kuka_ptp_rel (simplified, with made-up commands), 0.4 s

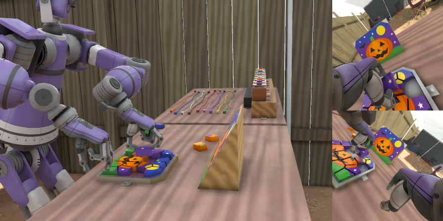R joints 81 98 -84 121 72 -30 13, 386 -372 936, 0 0 -100, 95 31 0, 23, tips 15 21 124, 15 73 126, 7 44 74, -10 40 66. L joints 93 -8 -95 85 36 -96 105, 448 -164 914, 0 0 -100, -98 -18 0, 26, tips 17 -19 107, 17 -75 108, 6 -45 63, -10 -42 56. Torso joints 469. Base. Camera 801 -1162 1252, -26 94 -20, 97 26 -6

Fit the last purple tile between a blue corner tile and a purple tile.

R: PTP_REL {A1 -0.07, A2 1.92, A3 0.39, A4 -3.17, A5 9.04, A6 1.03, A7 -10.08}
R: GRIP(23.0)
L: PTP_REL {A1 -5.56, A2 -5.37, A3 1.81, A4 -7.44, A5 -6.35, A6 4.95, A7 -9.53}
L: GRIP(10.0)
SET_torso({t1 -1.2})
